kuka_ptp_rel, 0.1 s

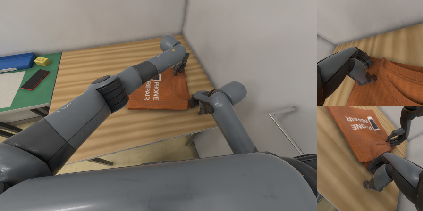R joints -17 27 -13 139 21 -86 7, 393 -229 22, -14 -5 -99, 93 33 -15, 35, tips 17 21 123, 26 72 125, 6 72 124, -15 72 121. L joints 71 -5 -58 39 54 -55 10, 650 -178 26, -10 7 -99, -70 70 12, 30, tips 17 -23 123, 26 -70 124, 6 -69 125, -15 -71 121. Torso joints 626. Base. Camera 116 -7 564, 50 -5 -86, -10 -99 0

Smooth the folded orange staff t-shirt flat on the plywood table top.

R: GRIP(35.8)
L: PTP_REL {A1 0.31, A2 -0.30, A3 0.08, A4 -0.79, A5 0.33, A6 0.18, A7 -0.42}
L: GRIP(31.8)
